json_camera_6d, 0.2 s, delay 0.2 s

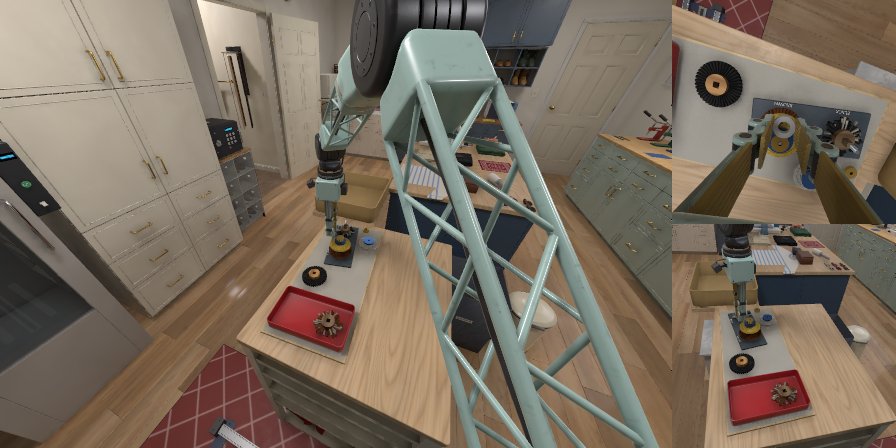R -19 17 931, 0 80 61, 20 -59 78, 33. Camera 719, 0 -81 -59
{"arm": {"position": [-0.019, 0.017, 0.931], "rotation": [-0.981, -0.116, 0.158, 0.196, -0.595, 0.780], "gripper": 0.033}}

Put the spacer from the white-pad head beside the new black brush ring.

{"arm": {"position": [-0.061, 0.085, 0.879], "rotation": [-0.981, -0.115, 0.158, 0.196, -0.579, 0.791], "gripper": 0.023}}
